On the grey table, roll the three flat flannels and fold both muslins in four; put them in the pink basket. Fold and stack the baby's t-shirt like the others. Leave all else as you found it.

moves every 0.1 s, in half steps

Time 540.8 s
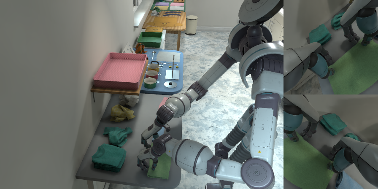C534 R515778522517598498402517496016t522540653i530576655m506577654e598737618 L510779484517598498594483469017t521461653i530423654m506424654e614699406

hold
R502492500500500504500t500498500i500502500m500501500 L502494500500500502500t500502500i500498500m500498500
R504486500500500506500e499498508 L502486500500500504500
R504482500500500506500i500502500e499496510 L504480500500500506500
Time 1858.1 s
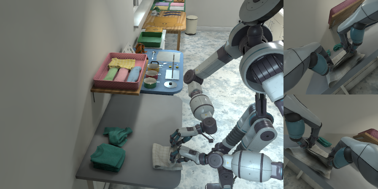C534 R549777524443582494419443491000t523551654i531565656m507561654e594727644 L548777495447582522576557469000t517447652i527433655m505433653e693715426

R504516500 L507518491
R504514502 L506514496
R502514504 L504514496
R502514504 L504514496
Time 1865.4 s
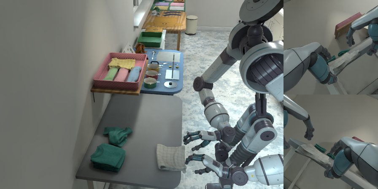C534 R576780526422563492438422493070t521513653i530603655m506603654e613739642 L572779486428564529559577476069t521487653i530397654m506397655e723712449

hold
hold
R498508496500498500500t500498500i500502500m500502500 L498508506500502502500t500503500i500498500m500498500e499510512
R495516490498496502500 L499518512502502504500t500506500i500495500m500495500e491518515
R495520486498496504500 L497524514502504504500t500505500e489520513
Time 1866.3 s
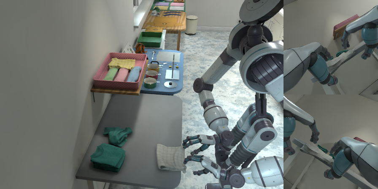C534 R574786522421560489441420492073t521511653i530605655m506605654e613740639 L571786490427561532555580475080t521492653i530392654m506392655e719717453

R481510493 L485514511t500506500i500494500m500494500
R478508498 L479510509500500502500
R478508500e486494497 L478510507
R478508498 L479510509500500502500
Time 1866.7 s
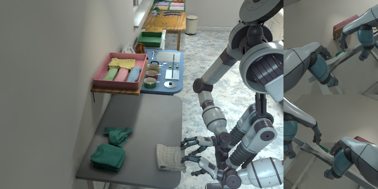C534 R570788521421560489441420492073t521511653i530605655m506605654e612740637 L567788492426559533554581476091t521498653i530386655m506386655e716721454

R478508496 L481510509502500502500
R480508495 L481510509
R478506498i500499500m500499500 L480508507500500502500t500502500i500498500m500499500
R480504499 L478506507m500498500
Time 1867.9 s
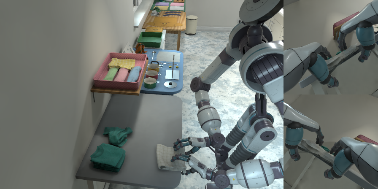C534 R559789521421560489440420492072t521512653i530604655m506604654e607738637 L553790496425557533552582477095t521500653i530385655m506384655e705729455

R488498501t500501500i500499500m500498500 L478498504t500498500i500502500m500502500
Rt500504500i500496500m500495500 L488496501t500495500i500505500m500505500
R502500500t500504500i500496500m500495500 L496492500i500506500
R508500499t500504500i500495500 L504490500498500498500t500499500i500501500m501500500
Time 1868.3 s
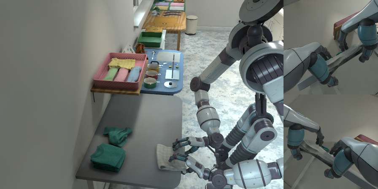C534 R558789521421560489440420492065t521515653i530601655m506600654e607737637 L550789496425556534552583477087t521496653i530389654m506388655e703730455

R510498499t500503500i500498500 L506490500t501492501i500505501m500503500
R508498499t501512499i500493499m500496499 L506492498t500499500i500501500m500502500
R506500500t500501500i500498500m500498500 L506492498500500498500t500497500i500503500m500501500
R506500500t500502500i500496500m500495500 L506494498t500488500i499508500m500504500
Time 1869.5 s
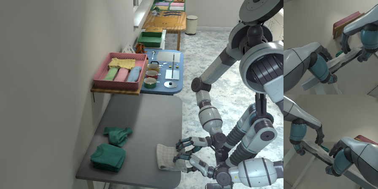C534 R562789521421560489440420492044t521526653i530590654m506592655e609738637 L556786495427560532555580475066t521485654i530400655m506397654e708726452

R504500500i500495500m500494499 L508498497t500496500m500505500
R506502500t500504500i500495500m500495500 L508500497t500497500m500505500
Rt499500500i500499500m500499500 L506498500i500502500m499500500
R504502500t500507499i500496499m500498500 L508498499t501491499i500507499m500502500
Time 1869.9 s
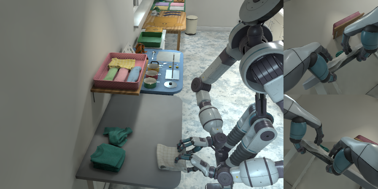C534 R563789521421560489441420492035t521531653i530585655m506586655e609738637 L557786495427561532555580475057t521481653i530404655m506402654e709725451

R504502500t500500501i500498500 L508498497t500500499i500501500m500501500
R506502500t500501500i500498500m500499500 L508498497t500501500i500497500m500502500
R506502502t501510498i500491498m500495499 L506498498t499500500i500501500
R506502500t500501500i500498500m500498500 L506496500t500496500i500503500m500505500
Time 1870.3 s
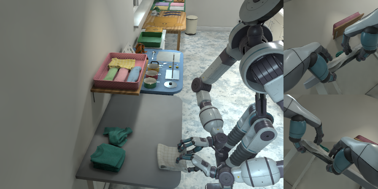C534 R564789521421560489441420492029t522535653i530584655m506586655e609739637 L559786494427561532555580475054t521479653i530406654m506404654e710724451

R508502499t500502500i500497500 L504496500t500496500
R510504499t499495501i500499500m500498500 L504496500m500501500
R508502499 Lt501490499i500507499m500502499
R508502499 L504498498t500501500i500501500m500501500
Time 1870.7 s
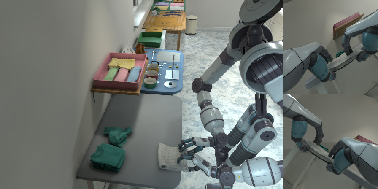C534 R566789521421560489441420492030t521534653i530585655m506585655e610739637 L560785494427561532555580475044t522473653i530410654m506407654e711723451

R508502499m500496499 L504498498t500502500i500498500
R508504499t500499500 L504496500
R508504499i500497499 L504496500
Rm501496499
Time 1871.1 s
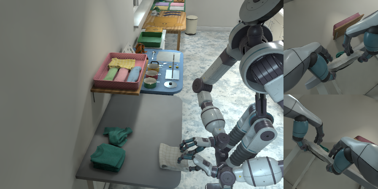C534 R568789521421560489441420492031t521533653i530584655m505585655e611740637 L560784494427560532555580475046t522475653i530409654m506408654e712722451

hold
Rm501495499
Rm500495498
Rm500494498 Lt500499500i500501500m500501500
Lt500500501i500500501m501500500
Ri499498500 Lt500492499i500505499m500502499
Lt500499500i500501500m500501500
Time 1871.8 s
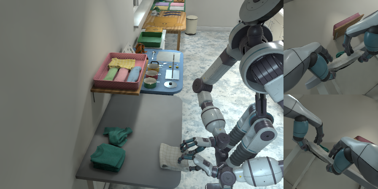C534 R568789521421560489441420492031t521533653i530583655m506584655e611740637 L561784494427561532555580475040t522471653i530411654m506410654e712722451

Lt500498500i500502500
Lt501490498i500508499m500503500
Rt500501500m500497499 Lt500501500i500501500m500501500
Rt501504499i500497499 L500500498t499500500i500501500m500503500
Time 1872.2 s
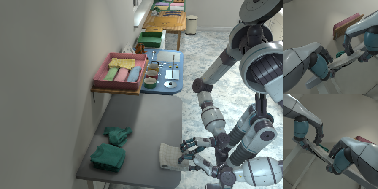C534 R568789521421560489441420492030t521533653i529583655m506584655e611740637 L561784494427560532555580475035t522468652i530415654m506411654e712722451

R498502502t501510498i500493499m500496499 Lt499500500i500501500m500501500
R498500502t502517496i500488497m500493498 L502500498t501488498i500508498m500503499
R498500502t502523493i500483495m500490497 Lt500500501i500501501m500502501
R496500502t502522492i500482494m500489497 L502500498t500500501i500501501m500504501
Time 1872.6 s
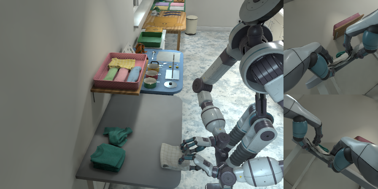C534 R568788521420560489441420492005t523552649i529574653m506580653e611740637 L561784493427560532555580475028t522465652i530418654m506414654e712722451

Rm500490497 L502500498t499501501i500501501m500505500
R494502502t501514494i500485495m500491497 L502502498t500497501i500505500m500506500
R496502502 Lt500497500i500505500m500505500
R494500504t501515495i500484495m501492498 L500500500t500496500i500505500m500505500
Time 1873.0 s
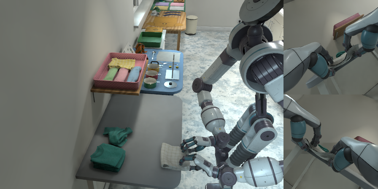C534 R567787521421560489441420492002t523553648i530574653m505576653e611739638 L561784493427560532555580475021t522463653i530423655m506421655e713722451

R494500504t501515494i500483494m501492497e490494503 L500500498t500495500i500505500m500505500
R492500503t502516494m501491498 L502500498i500505500m500505500
R492500501t502516493i499482493m500491497 Lt500496500i500505500m500505500
R494500502t502517493i498482494 L502500498t499495500i500505500m500505500
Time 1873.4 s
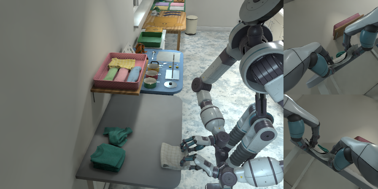C534 R567786521421560489441420492000t522553649i530574653m506574653e609739638 L562784493427560532555580475009t522458653i530429655m506428655e713721451

R494498502m500492497 Lt499495500i500506500m500505500
R494500502i499482493 Lt499495500i500506500m500505500
Rt503518493i500481493m501492497 Lt500494499i500507499m500506499
Lt500492499i500508499m500507499
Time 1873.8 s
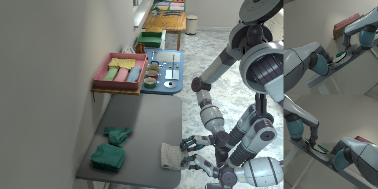C534 R566786521421560489441420492000t521553649i529573654m506573653e609738638 L562784493427560532555580475003t522456654i530433656m506432655e713721451

Rt503519492m500492497 Lt500497499i500505499m500507499
Rm500491497 Li500503499m500507499
Ri500481493 Lt501483495i499511496m500505497
Rt503520492 Lt502471490i499518493m501508495
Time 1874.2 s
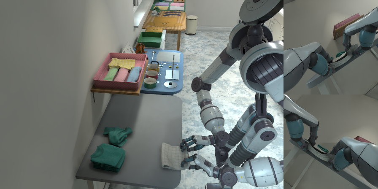C534 R566786521421560489441420492000t521552650i529573654m506572654e609738638 L562784493427560532555580475001t522456654i530435656m505434656e713721451

Ri500480492 Lt504462484i498524489m501511493
Rm500491496
Rt503521491
Lt503464485
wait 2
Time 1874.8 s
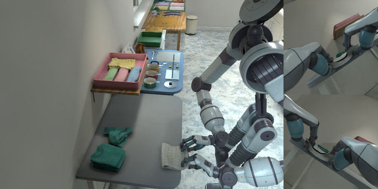C534 R566786522421560489441420492000t522553650i530573654m505572654e609738638 L562784493427560533555580475000t523455654i532436655m505434655e713721451

R496492500500500496500 L500492502498500496500
R494482498502500494500 L500482504498500494500
R492474499502500494500 L498476506497500492500
R494472498501500492500i499480492m501491496 L498476504497500492500
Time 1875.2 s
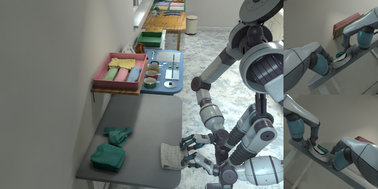C534 R565783521423562489438422491000t522553650i530572654m505572654e608738640 L562781493429563532558578474000t523455654i532436655m505435655e714719448

R492472501499498492500e485488513 L496474504497500492500
R490472503499498490500e483486515 L494474502497500492500
R488472503499498490500i499480492e485486517 L490476503497502490500
R490472503499498490500e489486517 L488476503497502490500
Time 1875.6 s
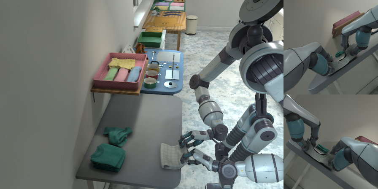C534 R564777522427567488433426491000t522553650i530572654m506572654e606735643 L561776494433568531562573472000t523455654i532436655m505435655e713715441

R490472503499498490500e487486517 L488476503497502490500
R492474505499498490500e489486515 L492478503499502492500
R494484502 L496484502500502494500
L498494500
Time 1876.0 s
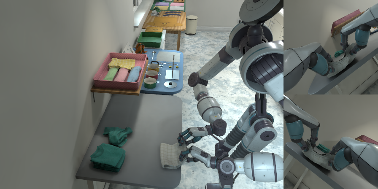C534 R562772522432572487429430490000t522552650i531572654m506572654e604732645 L559772495438572531566569471000t523455654i532436655m505435655e709711433

hold
Rt503522491
R498496500500500498500 L498496500
R488480505499498490500 L486478505497500492500
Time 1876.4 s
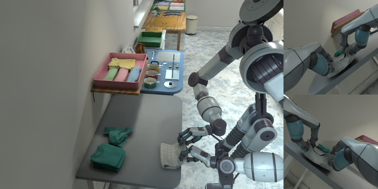C534 R562772522432572487429431490000t522553650i531572654m506572654e604733645 L559772495438572531566569471000t523455654i532436655m505435655e709711433

R475460510501498480500i498479492m501490496 L473460510495502482500
R467448514500498474500e470468528 L463448513492502474500
R465448512500498474500e466466526 L465450512492502474500
R465448512500498474500t504523490m500490496e467466522 L465448512492502474500
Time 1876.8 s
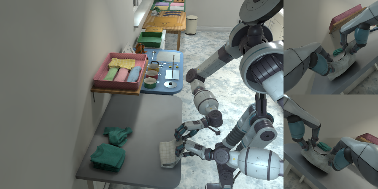C534 R557764524444582486419443489000t521552651i528572655m506571654e599727650 L554763497450582528575557467000t523455654i532436655m505435655e694703415

R467448514500498474500i501478491e469468520 L467446514492502476500
R467446516500498474500t504524490e467466520 L465446516492502474500e366430411
R467448516500498474500e467464518 L465448516492502474500
R463448515500500478500m501490495e467462514 L463448517493502478500
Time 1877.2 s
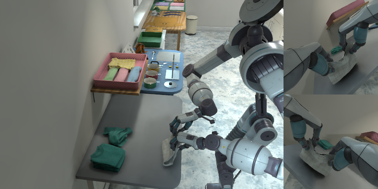C534 R551753527460591486410458487000t522552651i531571655m505571655e592720655 L548753499466591524583541463000t523455654i532436655m505435655e668690398

R465452516501500480500e471464514 L465452516495500482500
R467452518501500482500e473466514 L465452518495500482500
R467450520501500482500e471466514 L465450520495500482500
R465450520501502482500e471464514 L463450521495500484500
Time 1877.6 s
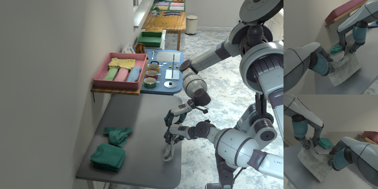C534 R545744531472595487405471487000t522552651i531571655m506571654e586713657 L541744503478595520588528462000t523455654i532435655m505435655e645680391

R463452521501502482500e473464512 L463454519495498484500e420486500
R465452518499500482500e475464512 L465452518495498484500e430500507
R467454518499500482500e477466512 L469454518495500482500e435508513
R469454520501500484500e477466510 L469454520495500482500e435516517
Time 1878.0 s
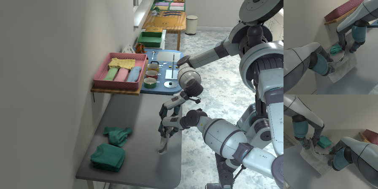C534 R538735535485598487402483488000t522552651i531571655m506571654e581706660 L535735507489598517591516462000t523455654i532435655m505435655e630679392

R469450522501500484500e477462510 L467452522495500484500
R472452524501500488500t503525489e481464513 L472452526497500488500
R476450526e485466515 L476450526498500494500
R480448527500500498500e487468519 L480448527
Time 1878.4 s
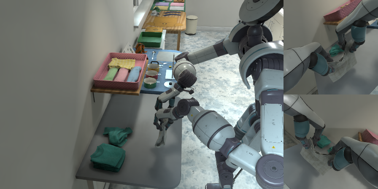C534 R533725539493599487401491488000t522552651i531571655m506571654e577699663 L529725511497599514592508461000t523455654i532435655m505435655e618684397

R482448527500500498500e489468519 L482448529
R482448527502500498500e489466519 L482448529498500498500
R480448529502500498500e491464519 L480448529
R480450529e491466519 L480452529
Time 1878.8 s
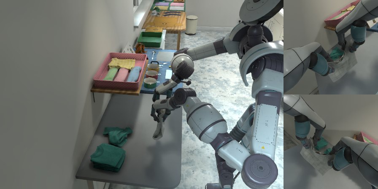C534 R529714545494599488401492488000t522552651i531571655m506571654e575692667 L526714517498599513592507461000t523455654i532435655m505435655e608690403

R482450529 L480452531
R484448529502500498500 L482448531498500498500
R484448531 L484448529
R484448531 L484448531498500498500
